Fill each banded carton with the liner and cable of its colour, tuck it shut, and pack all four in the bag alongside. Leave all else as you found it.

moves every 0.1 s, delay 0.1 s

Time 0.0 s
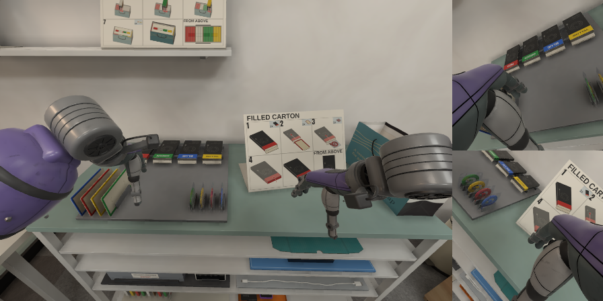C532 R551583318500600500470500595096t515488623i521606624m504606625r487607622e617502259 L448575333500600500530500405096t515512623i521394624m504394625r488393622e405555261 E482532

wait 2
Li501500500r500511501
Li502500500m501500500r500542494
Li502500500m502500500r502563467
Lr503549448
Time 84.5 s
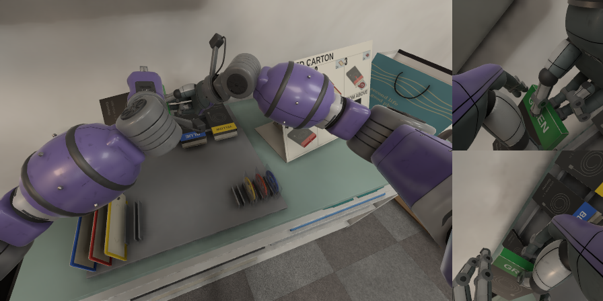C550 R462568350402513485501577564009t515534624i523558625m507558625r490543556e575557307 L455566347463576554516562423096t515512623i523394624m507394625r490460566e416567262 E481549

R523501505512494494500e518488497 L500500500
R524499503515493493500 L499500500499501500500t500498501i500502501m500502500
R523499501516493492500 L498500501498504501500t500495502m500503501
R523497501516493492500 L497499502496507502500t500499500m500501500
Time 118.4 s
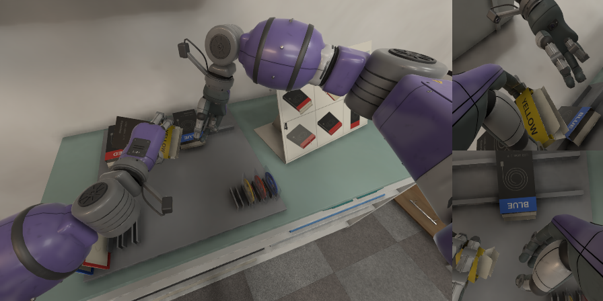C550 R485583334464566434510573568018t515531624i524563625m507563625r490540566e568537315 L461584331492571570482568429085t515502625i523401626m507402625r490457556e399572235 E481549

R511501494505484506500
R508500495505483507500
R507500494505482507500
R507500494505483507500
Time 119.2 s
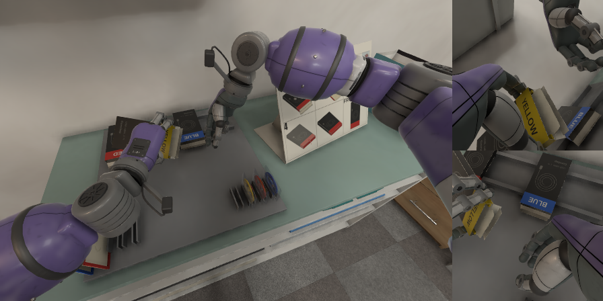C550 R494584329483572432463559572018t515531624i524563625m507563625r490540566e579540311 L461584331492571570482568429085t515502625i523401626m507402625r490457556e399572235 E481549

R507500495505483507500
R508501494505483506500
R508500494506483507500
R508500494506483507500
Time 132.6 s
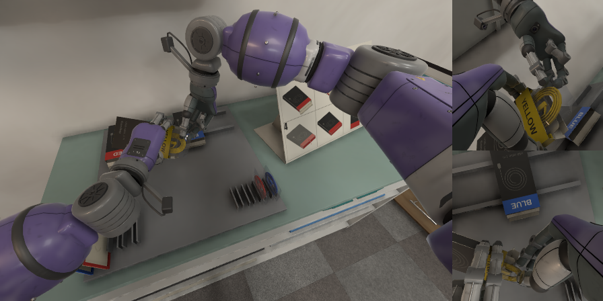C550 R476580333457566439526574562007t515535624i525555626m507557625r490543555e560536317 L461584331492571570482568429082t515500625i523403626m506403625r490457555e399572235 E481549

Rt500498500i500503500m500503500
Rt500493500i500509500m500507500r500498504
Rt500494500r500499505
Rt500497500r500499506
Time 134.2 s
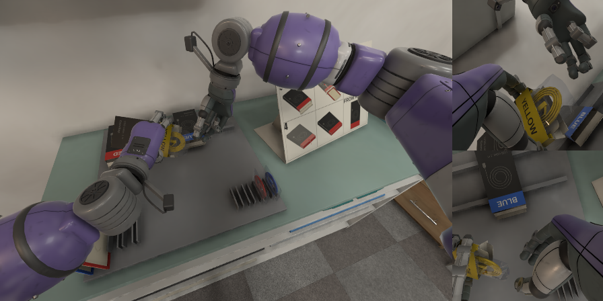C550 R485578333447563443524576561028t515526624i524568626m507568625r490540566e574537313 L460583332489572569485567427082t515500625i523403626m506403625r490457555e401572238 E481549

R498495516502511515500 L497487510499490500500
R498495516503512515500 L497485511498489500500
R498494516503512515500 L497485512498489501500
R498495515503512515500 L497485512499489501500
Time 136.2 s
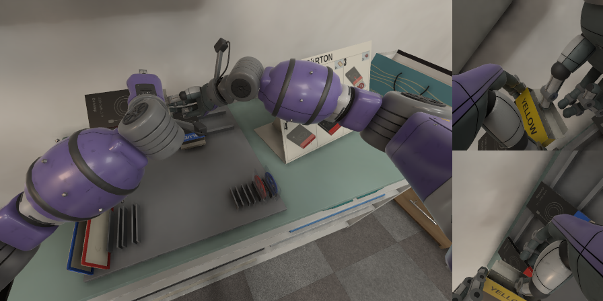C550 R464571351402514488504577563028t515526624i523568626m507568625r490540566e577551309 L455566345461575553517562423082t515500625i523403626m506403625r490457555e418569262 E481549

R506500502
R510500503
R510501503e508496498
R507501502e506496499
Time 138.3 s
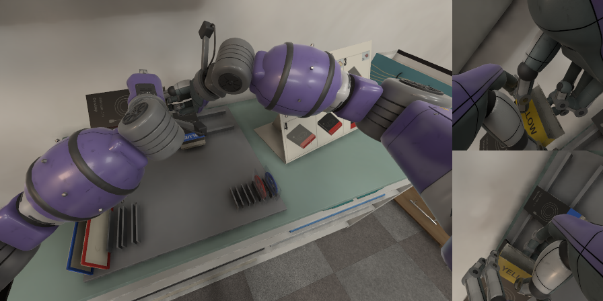C550 R462564346403525497517575564028t515525624i524568626m507568625r490540566e575547311 L455566345461575553517562423080t515499625i523403626m507404625r490457555e418569262 E481549

R504500501t500503500i500496500m500497500
R506502503t500505500i500494500m500495500e505496499
R508504505t500505500i500494500
R508504506500499501500t500504500m500495500
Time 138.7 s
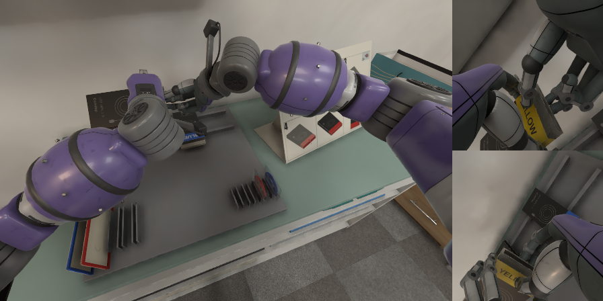C550 R465564347403525497517575564023t515528624i524565626m507566625r490540566e577546310 L455566345461576553517562423081t515499625i523403626m507404625r490457555e418569262 E481549

R507505505499497503500t500501500i500498500m500499500
R505504504498495506500t501510497i499494498m499495498r500500498
R504503503498494507500t500501500i500498500m500499500r500499500
R502502502499495506500t501507498i500496499m500496499r500500499
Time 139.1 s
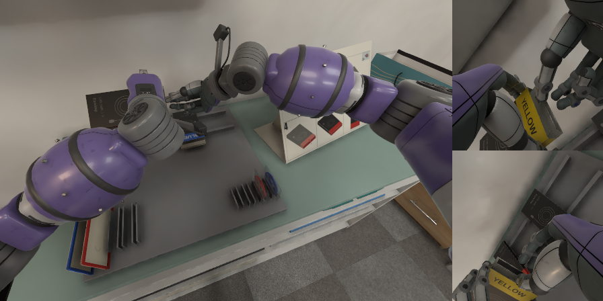C550 R467566349402520493511577563012t515533624i523560625m506561625r490540566e581547309 L455566345461576553517562423081t515499625i523403626m507404625r490457555e418569262 E481549

R501501501499497505500t499497501i501503500m500501501r500500501
R501500501499498503500
Ri500503501
Rt500498501
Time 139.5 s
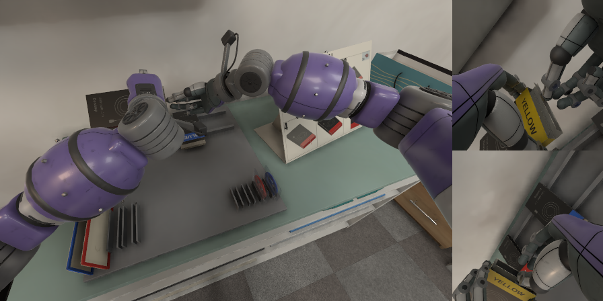C550 R468566349402513487502578562011t515535623i524560625m506560625r490540566e582548308 L455566345461576553517562423081t515499625i523403626m507404625r490457555e418569262 E481549

hold
hold
R498500499501501500500
R496500499501502499500
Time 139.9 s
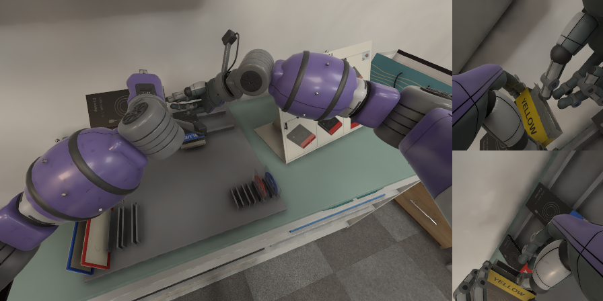C550 R468566349402513487502578562013t515533624i524561626m506561625r490540566e582548308 L455566345461575553517562423081t515499625i523403626m507404625r490457555e418569262 E481549

R494501499
R493501500500501499500
R493502500
R494502500
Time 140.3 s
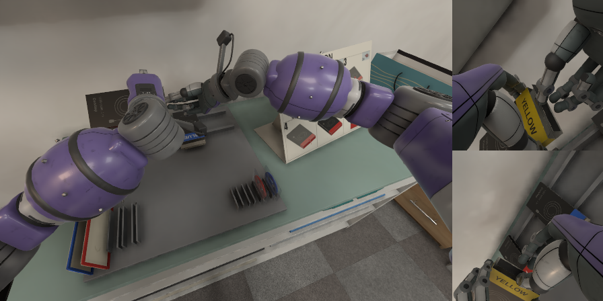C550 R466566349402514489504578563013t515532624i523561626m506561625r490540566e580548308 L455566345461575553517562423081t515499625i523403626m507404625r490457555e418569262 E481549

R496502500
R497502500
hold
hold
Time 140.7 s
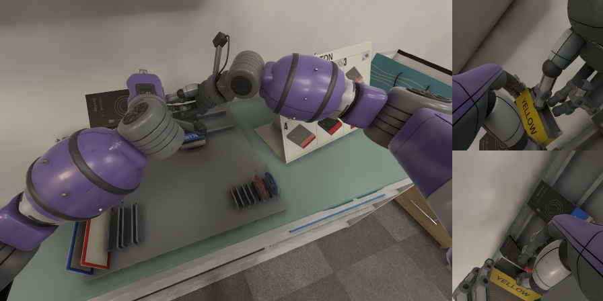C550 R464567349402514489505578563013t515532624i524561626m506561625r490540566e579549309 L455566345461576553517562423081t515499625i523403626m507404625r490457555e418569262 E481549

R500500500
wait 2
Rt500501500
R501500500t500504500i500496500m500498500
Rt500506500i500494500m500495500
Rt500506500i500494500
Rt500501499i500494499m500495500
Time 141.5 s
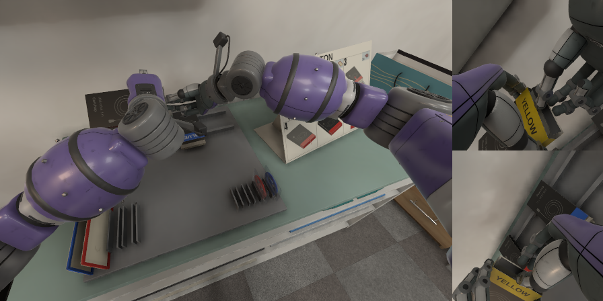C550 R464567349402514489505578563009t515534625i524558626m506559625r490540566e579549309 L455566345461576553517562423080t515499625i523403626m507404625r490457555e418569262 E481549

Rt500500499i500495499m500495500
Ri500496500m500495500
Rt500504499i499500500m500501499r500500499
Rt500505499i500501499
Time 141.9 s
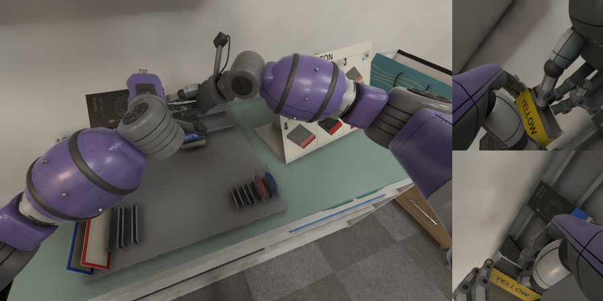C550 R464567349402514489505578563003t515534624i524552626m506552625r490540566e579549309 L455566345461575553517562423080t515499625i523403626m507404625r490457555e418569262 E481549

Ri500500499m500501500r500500498
R500498499
R500497498t500503500
R500496497
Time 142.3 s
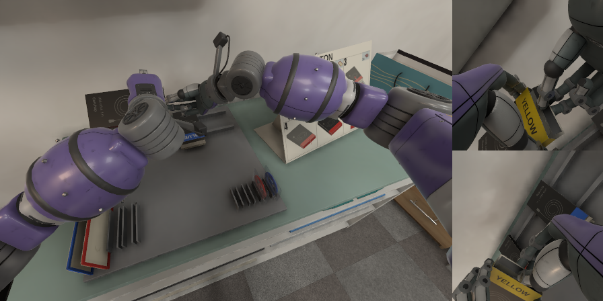C550 R464567349402515489505578563002t515537624i524553625m506554625r490540564e579549309 L455566345461575553517562423080t515499625i523403626m507404625r490457555e418569262 E481549

R500496497
R500497498
R500497498
R500497498
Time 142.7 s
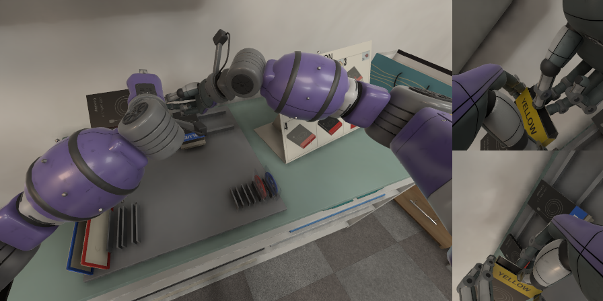C550 R464566348402515489505578563001t515537625i524553625m506554625r490540564e579549309 L455566345461575553517562423081t515499625i523403626m507404625r490457555e418569262 E481549

R500497498
hold
hold
Rt500501499
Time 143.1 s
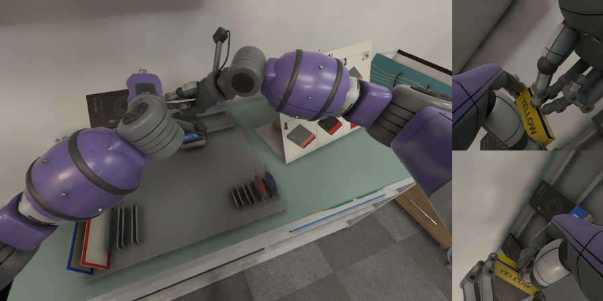C550 R464565347402514489505578563000t515539624i524552625m506554625r490540564e579548309 L455566345461575553517562423081t515499625i523403625m507404625r490457555e418569262 E481549

hold
Rt500501500
hold
hold
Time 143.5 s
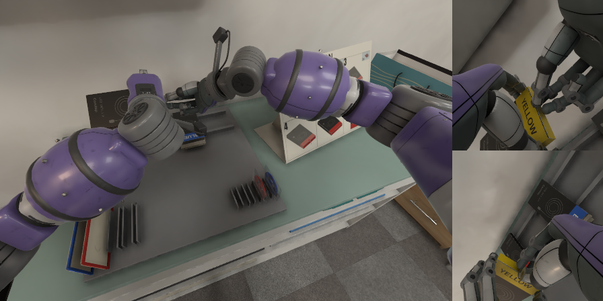C550 R464565347402514489505578563000t515540624i524552625m506553625r490540564e579548309 L455566345461576553517562423081t515499625i523403625m507404625r490457555e418569262 E481549

hold
Ri500499500
hold
hold
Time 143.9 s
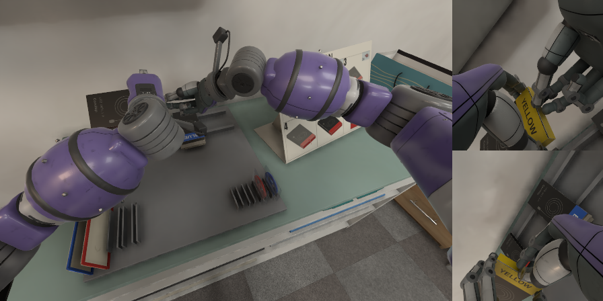C550 R464565347402514489505578563000t515540624i524552625m506553625r490540564e579548309 L455566345461576553517562423081t515499625i523403625m507404625r490457555e418569262 E481549

Rm500499500
hold
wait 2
Rt500501500
hold
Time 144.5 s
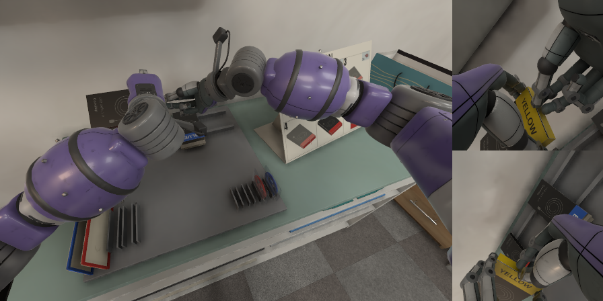C550 R464565347402514489505578563000t515540624i524551625m506553625r490540564e579548309 L455566345461576553517562423080t515499625i523403626m507404625r490457555e418569262 E481549

Ri500499500
hold
hold
Rm500499500
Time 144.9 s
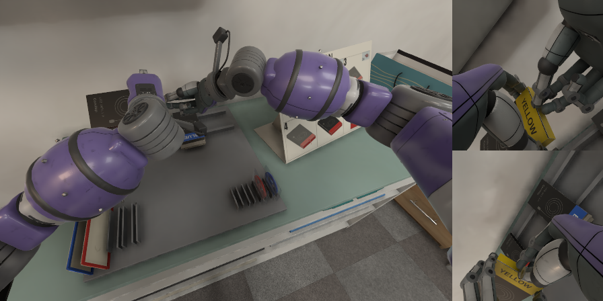C550 R464565347402514489505578563000t515540624i524551625m506553625r490540564e579548309 L455566345461576553517562423081t515499625i523403625m507404625r490457555e418569262 E481549

hold
hold
Rt500502500i500499500
Rt500501500
R500499499t500499500i500502500m500502500
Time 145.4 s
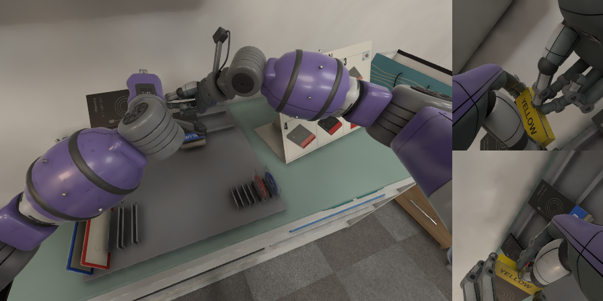C550 R464565347402514489505578563000t515540624i524551625m506552625r490540564e579548309 L455566345461576553517562423081t515499625i523403625m507404625r490457555e418569262 E481549

R501497498500501499500t500495500i501506500m500506500r500500501
R501495497t500493500i500509500m500508500r500500502
R501495497501501499500t500494500i499508500m500507500
R499496497501501498500
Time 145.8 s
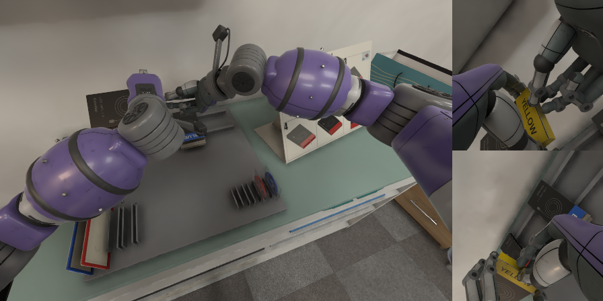C550 R465563346402515490506578563008t515535625i524558625m506559625r490540565e580548309 L455566345461575553517562423081t515499625i523403625m507404625r490457555e418569262 E481549

R497497497i500502500
R495499497
R495500498
hold
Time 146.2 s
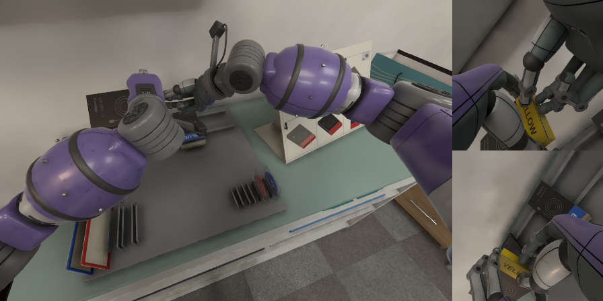C550 R464562345402517491508577563013t515533624i524561625m506561625r490540566e579547309 L455566345461575553517562423080t515499625i523403626m507404625r490457555e418569262 E481549

Rt500496500i500503500m500503500
R500500500t500493500i500508500m500508500 Lt503470499i501513502m499516499
R502501501i500508500m500508500
R505502503499499501500i500507501m500507501
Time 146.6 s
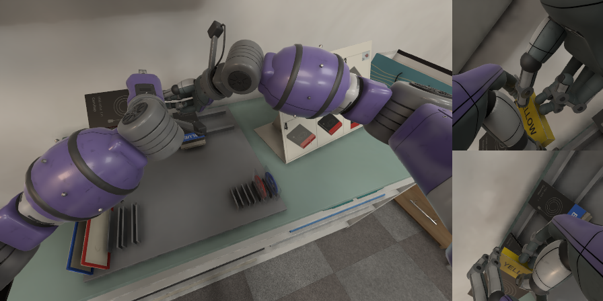C550 R463562345402517491508577563019t515530624i524563625m506564625r490540566e578547310 L455566345461576553517562423081t515499625i523403626m506403625r490457555e417569262 E481549

R507504505499498503500i500502500m500502500
R505507506499495506500i500499500m500499500
R502508506498493508500i500498500m500498500
R500507506498494508500i500498500m500498500
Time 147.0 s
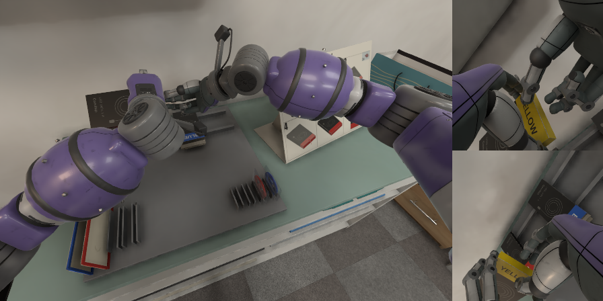C550 R465564347402513487502578562028t515526624i524569625m506569625r490540566e580549308 L455566345461575553517562423081t516499625i524403626m506404625r490457555e418569262 E481549

R500505504499496506500
R500502502499498504500
hold
hold
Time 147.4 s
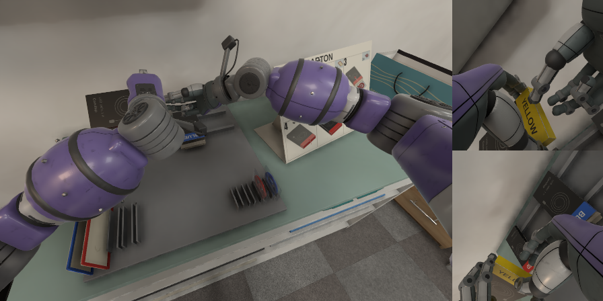C550 R465566348402503481491579560026t515526624i524567625m506568625r490540566e581552307 L455566345461576553517562423081t516499625i524403626m506404625r490457555e418569262 E481549

hold
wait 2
R497501500500499499500
R494501499500498499500
R489500498
